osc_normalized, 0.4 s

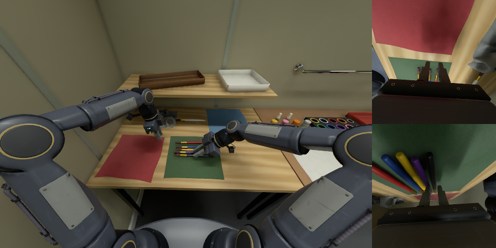R 414 -49 33, 2 71 -71, -100 3 0, 18. L 479 132 87, 0 -17 -99, 100 -2 0, 21. Base. Head 0 42. Camera 56 0 549, 74 0 -67, 0 -100 0

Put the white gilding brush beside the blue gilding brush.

[0.009, -0.017, 0.081, 0.000, 0.000, 0.000, 0.67, 0.000, 0.000, 0.000, 0.000, 0.000, 0.000, 0.62, 0.000, 0.000, 0.000, 0.000, 0.000]
